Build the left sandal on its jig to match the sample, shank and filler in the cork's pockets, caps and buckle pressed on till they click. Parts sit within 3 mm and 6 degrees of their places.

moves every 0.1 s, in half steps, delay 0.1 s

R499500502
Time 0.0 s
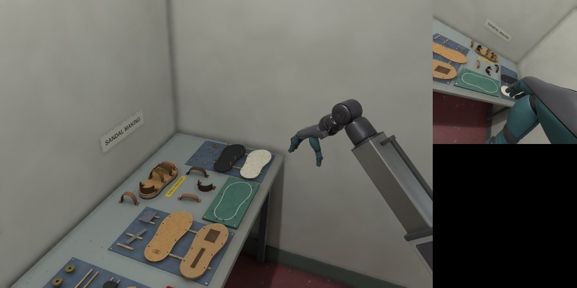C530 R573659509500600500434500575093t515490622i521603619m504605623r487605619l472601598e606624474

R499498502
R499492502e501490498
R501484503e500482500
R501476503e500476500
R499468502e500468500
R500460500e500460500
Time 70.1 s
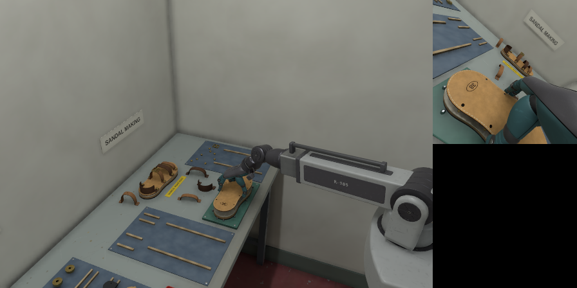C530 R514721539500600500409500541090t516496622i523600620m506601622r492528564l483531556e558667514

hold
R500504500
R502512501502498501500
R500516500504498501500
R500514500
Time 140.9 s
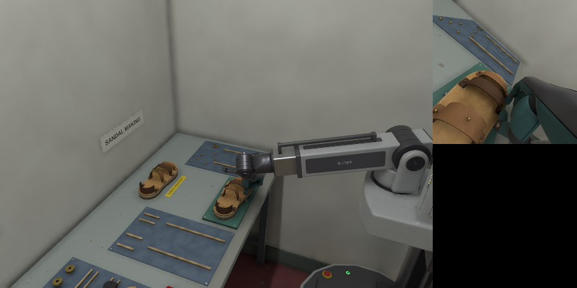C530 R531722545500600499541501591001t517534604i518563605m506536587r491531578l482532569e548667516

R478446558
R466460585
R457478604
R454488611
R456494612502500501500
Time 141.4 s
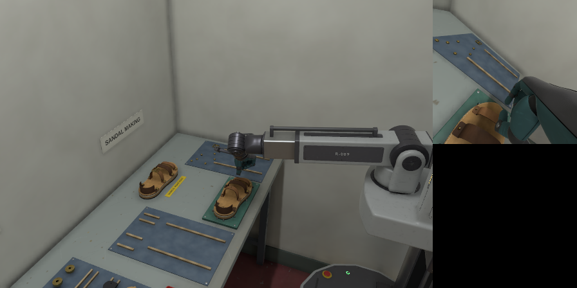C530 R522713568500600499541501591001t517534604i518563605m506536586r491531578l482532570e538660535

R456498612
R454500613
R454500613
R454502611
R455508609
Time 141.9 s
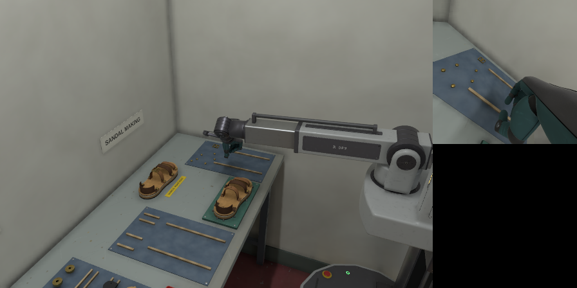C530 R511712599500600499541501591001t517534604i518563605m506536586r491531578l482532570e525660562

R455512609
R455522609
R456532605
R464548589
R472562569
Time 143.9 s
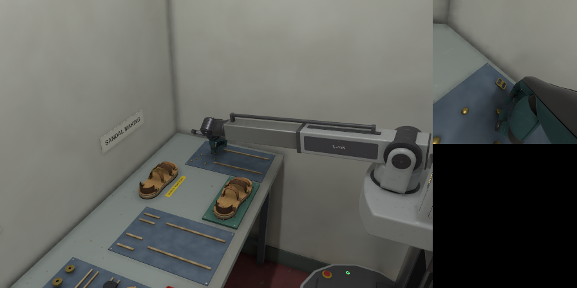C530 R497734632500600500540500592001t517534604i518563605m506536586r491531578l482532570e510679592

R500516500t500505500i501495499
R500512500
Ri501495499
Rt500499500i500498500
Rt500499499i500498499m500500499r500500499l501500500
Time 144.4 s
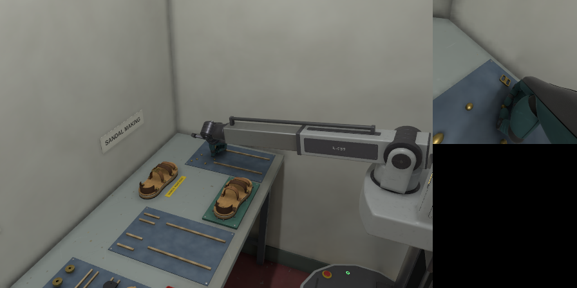C530 R497737632500600500540500592000t517538604i519558604m506536586r491531578l482532570e510681592

Rt500501497i500497498m500498496r500499496l501500497
Rt501502498l502499496
Rt501504498i501496498m500498496r500499496
Rm500498496r500499496l502499496
Rm500498496r500499496l501499496
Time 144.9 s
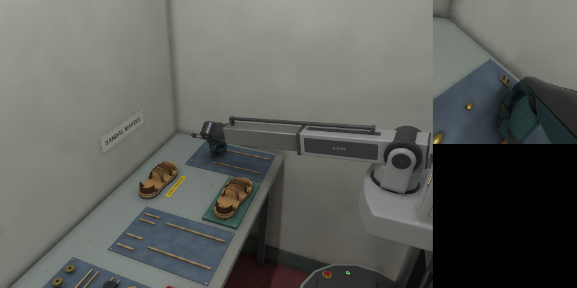C530 R497737632500600500540500592000t518538603i519556603m506534582r492530575l483531566e510681592

R499498502m500499496r500499496
R499488502m501499496r500499496l501500497
R500472500m501499496r500499496
R500452500
R501434498500502500500t500503498m500500497r500500496l500501498
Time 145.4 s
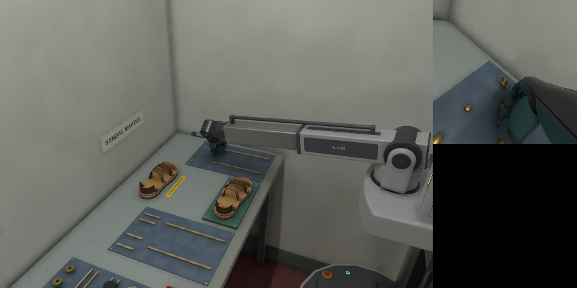C530 R497732632500600499540501592000t518538604i520556603m507532576r492528570l484530561e510675592

R504416489500504500500
R508404473
R517420442500502500500
R527448412500504500500m500500499r500501498
R531474394501504498500
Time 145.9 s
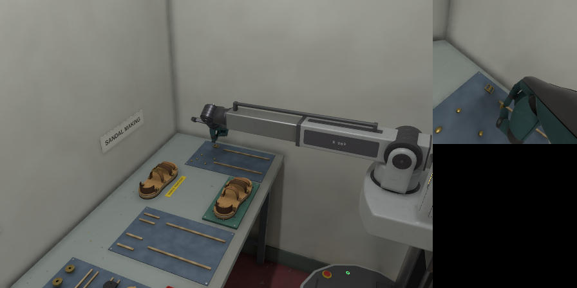C530 R500710623499600500542500591000t518538604i520556603m507532574r492529567l483531559e514657580

R531492390501504498500
R531502388498504499500
R532504386498504499500
R532502386498504499500
R532502386
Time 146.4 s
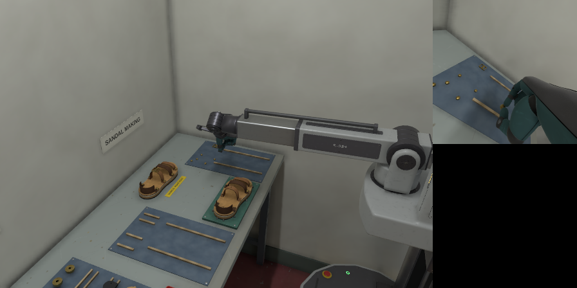C530 R508708591500600501546500589000t518538604i520556603m507532573r492529566l483531559e523656552

R532502386498504499500
R532502386
R532502386498504499500
R531502388
R531506388498504499500
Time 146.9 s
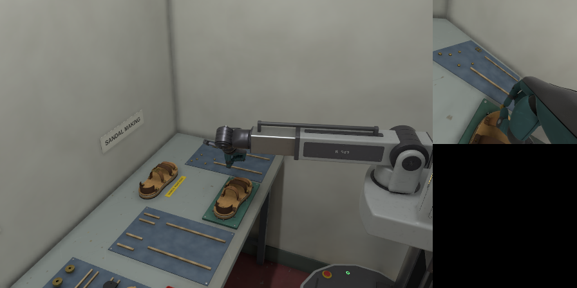C530 R516708559499600501549500587000t518538604i520556603m507532573r492529566l483531559e532656525

R531512390
R528532404496504499500
R522550425
R512554457498502499500
R504548482
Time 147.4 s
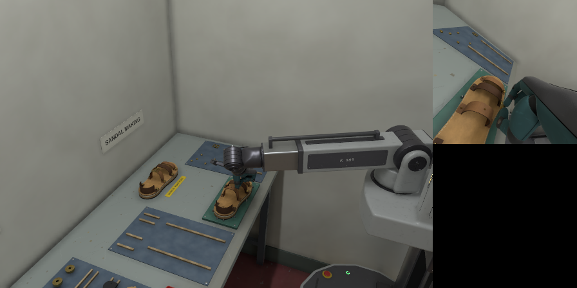C530 R523714535499600500551500586000t518538604i520556603m507532573r492529566l483531559e537661508

R499528497
hold
R499500502
hold
R499504502
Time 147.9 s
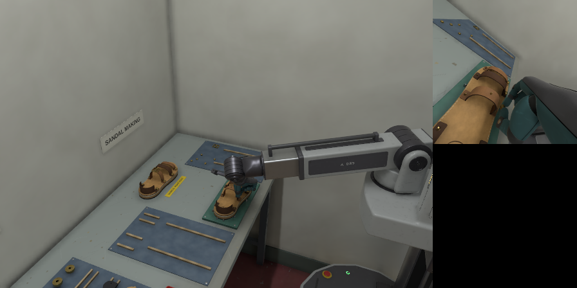C530 R523721532499600500551500586000t518538604i520556603m507532573r492529566l483531559e537666506

R497518501
R496530500
R497528503
R499520504i500497499
R499510502t500501500i500499500r500500499
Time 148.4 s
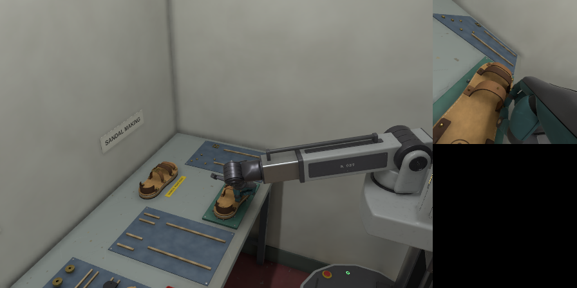C530 R522727532499600500551500586000t518538604i519556603m507532573r492529566l483531559e536671506

R499504502t500499500i500501500r500500501
R499502502r499500500
Rt500498500r500500499
Rt500498500i500502500r500500499
Rt500496500i499504501
Rt500497500i499505501
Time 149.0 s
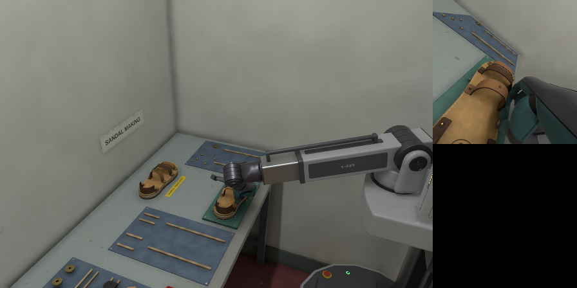C530 R522727532499600500551500586000t518536604i519558603m507532573r492529567l483531559e536672506

Rm500500502r500500501l500500501
Rm500502507r500500503l500500502
Rr499501505l500499506
Rm499501504r499501506l500500505
Rm499501503r499502505l500500506
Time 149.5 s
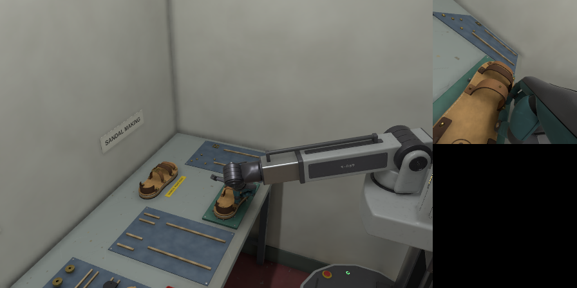C530 R522727532499600500551500586000t518533604i519562604m507534578r492529570l483531561e536672506

Rm499501503r500501503l500500505
Rm500501503r500501503l500500504
Rm500501503l500501502
Rm500501503r500500502l500501502
Rm500501503l500501502
R500500504m500501503r500500501l500501502
Rl500501502
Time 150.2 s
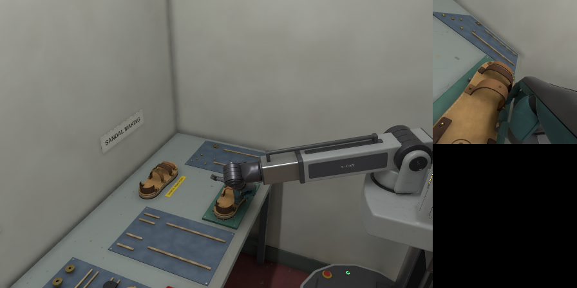C530 R522727532499600500551500586001t518533604i519562604m506535584r492531577l482531569e536672506

Rm500501502
hold
hold
R499476502500498500500
R498450506500494500500
R492430522500486500500
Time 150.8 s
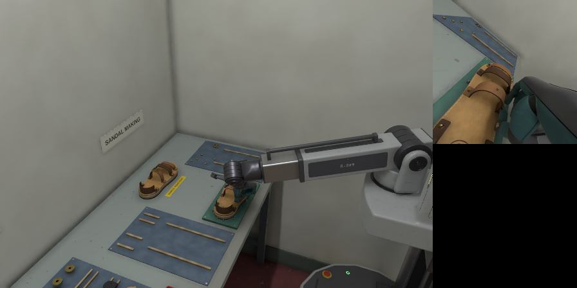C530 R522722533499600500549500587001t518533604i519562604m506536587r492531578l482532570e537667506

R481424544500480500500
R468442575500478500500
R456464601500476500500
R449480613500474500500
R448490617502474501500
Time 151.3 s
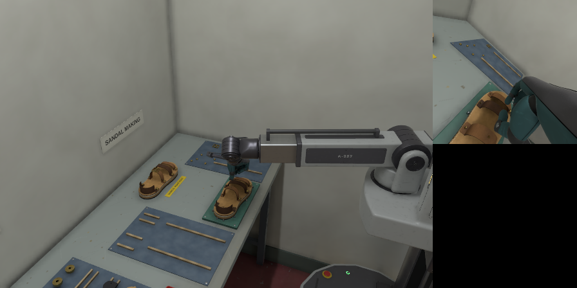C530 R513708554500600499529501596001t518533604i519562604m506536587r492531578l482532570e533656523

R448494617502476501500
R448498617502476501500
R450500618501476503500
R450500616501474503500
R448502615502474501500
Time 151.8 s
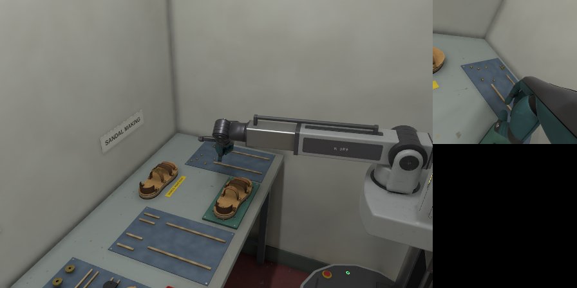C530 R500707586501600499506501600001t518533604i519562604m506536587r492531578l482532570e525655550

R448504615502476501500
R448510615501476503500
R448516615501474503500
R452530612501474503500
R454544605501476503500
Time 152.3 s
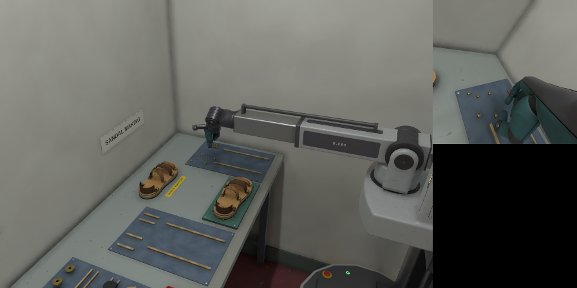C530 R487711617501600499482501598001t518533604i519562604m506536587r492531578l482532570e517658579

R461564586501478503500
R472580562502478501500
R487574536502482501500
R495556513501488503500
R499532502
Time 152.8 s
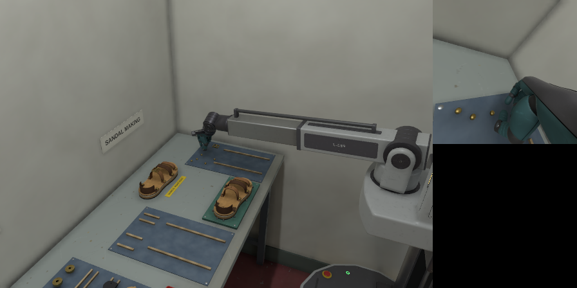C530 R481727632501600500465501594001t518533604i519562604m506536587r492531578l482532570e514671593

hold
hold
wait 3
R500502500
hold
hold
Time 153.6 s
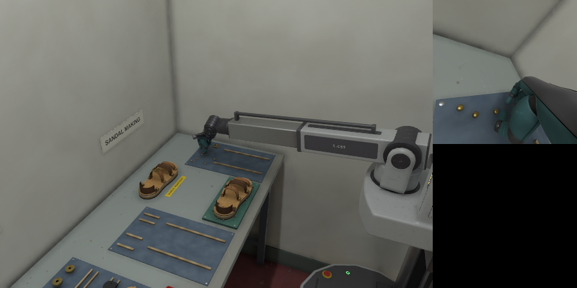C530 R481730631500600500464500593001t518533604i519562604m506536587r492531578l482532570e515675593

hold
R498512499500498500500
R495522496
R496524499
R498522499t500501500i500499500
R500516500t499505501i500496500
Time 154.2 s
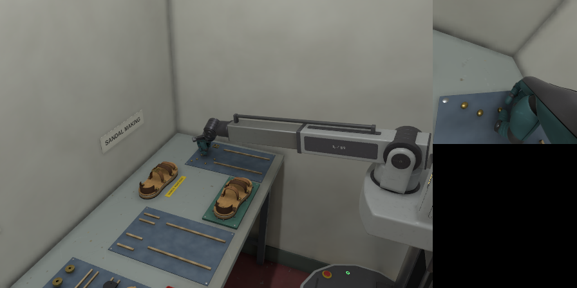C530 R480734631500600500464500593001t518533604i519562604m506536587r492531578l482532570e514679593

R500510500
R499506502t500504500i501496499
Ri501495499
Rt500497500i500499500
Rt500499499i500498499m500499499r500500499l501500500
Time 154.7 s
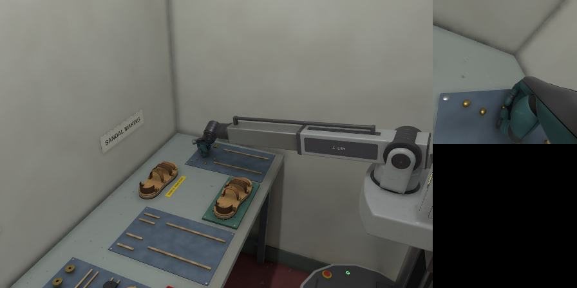C530 R480737631500600500464500593000t518538604i519558604m506536587r492531578l482532570e514681593

Rt500502497i500498498m500498496r500499496l501499497
Rt501503498l502499496
Rt501504498i501496498m500498496r500499496
Rt500503499m500498496r500499496l502499496
R502498501m500498496r500499496l501499496
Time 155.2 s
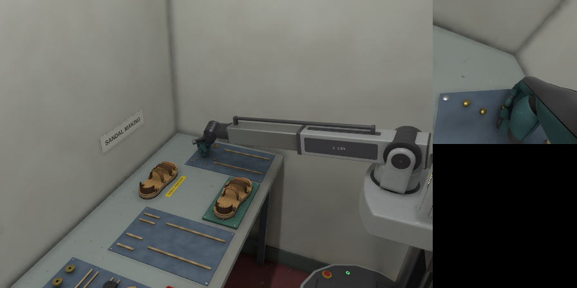C530 R480737631500600500464500593000t518537603i519556602m507535583r492531575l483531566e514681593

R502486501t500501499i500498499m500499496r500499496l501500497
R500470500r500499496l500501499
R500448500m500500498r500500497
R501428496
R509414476
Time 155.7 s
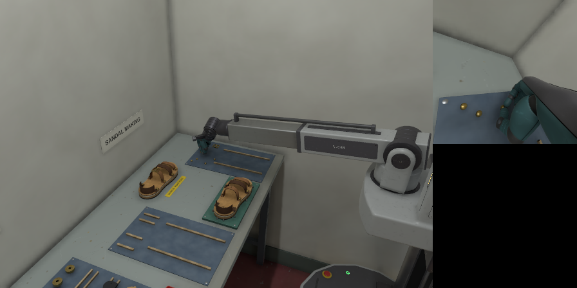C530 R481728631500600500464500593000t518538604i519556603m507533578r492529570l483531562e515671592

R518410447
R529430417
R537456396t500502499
R540476387
R539488384t500503498i501497498m500500498r500500497l501500500
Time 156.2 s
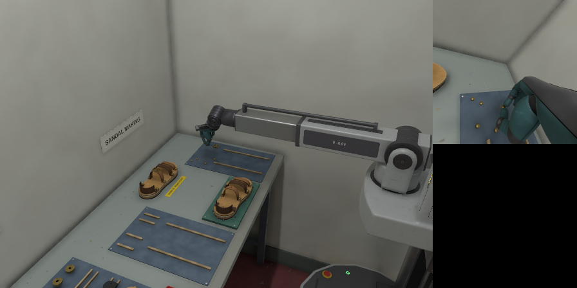C530 R487709610500600500464500593000t518538604i519556603m507533578r492530570l483531562e524657570

R540494382t500504498i501496499m500500497r500500496l501500499
R540498382m500500497l501500498
R540500382m500500497r500500496
R540502382t500504497i500496498
R540504381r499500497
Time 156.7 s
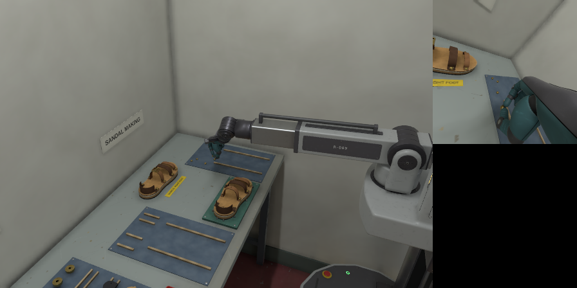C530 R498708577500600501464499593000t518538604i520555604m507533574r492530567l483531560e536656541

R540504382
R540504382
R540506382
R540512382
R539518384
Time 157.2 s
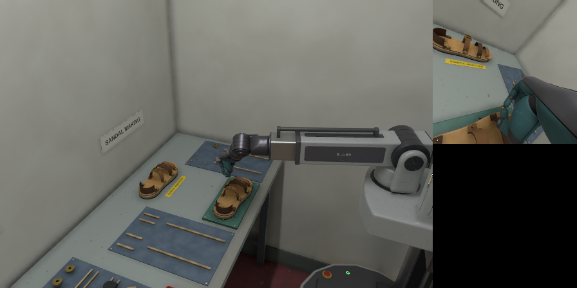C530 R508708544500600501464499593000t518538604i519555604m507533573r492529567l483531559e548657513

R535530394
R530542409
R520548441
R508546473
R501528492
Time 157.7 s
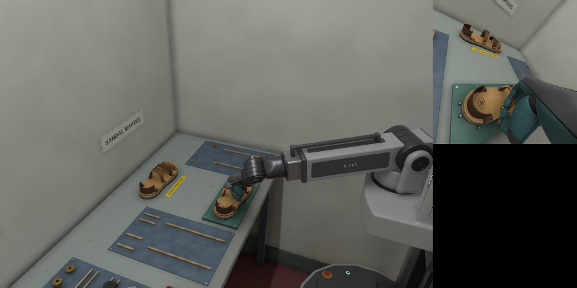C530 R516717521500600501464499593000t518538604i519555604m507533573r492529567l483531559e554663498

hold
R499502502
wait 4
R499500504
hold
hold
R501512503
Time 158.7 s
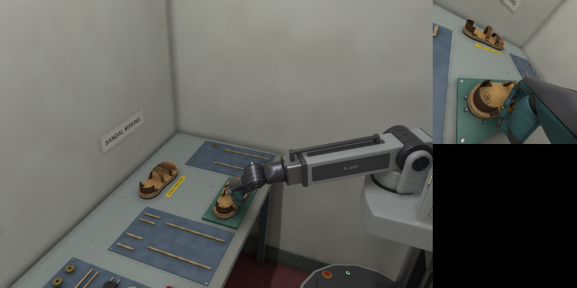C530 R516721520500600500464500593000t518538604i519555604m507533573r492529567l483531559e554666497

R501524503
R499524502
R499520502
R499516502
R499512502t500503498i501497498r500500498l501500500
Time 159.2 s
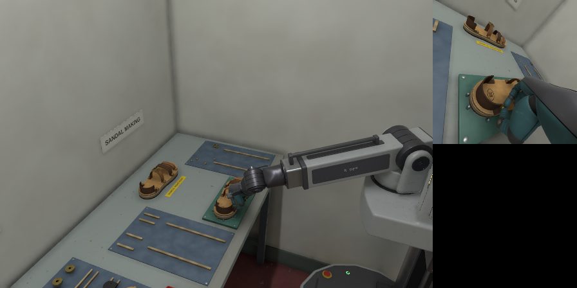C530 R516726520500600500464500593000t518538604i519555604m507533573r492529567l483531559e554671497

R499508502t500501499i500499499r500500499l501500500
Rt500499500i500501500r500500501l500500501
Rr499500500l500500501
Rt500498500r499500500
Rt500498500i499501500r500500499
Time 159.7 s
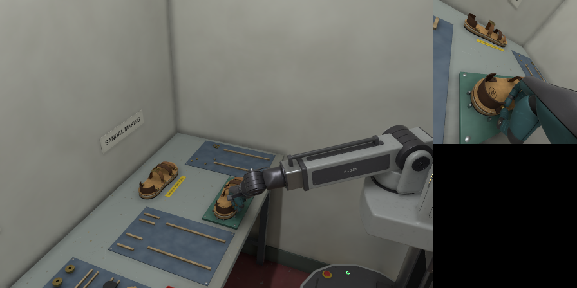C530 R516727520500600500464500593000t517537604i519556604m507533573r492529567l482531559e554671497

Rt500496500i499504501l501500500
Rt500496500i499507501m500501503r500500503l500500502
Rt500498500m500501507r500501507
Ri499503500m500502506l500501509
Rt500501500m499502509r500502507l500501509
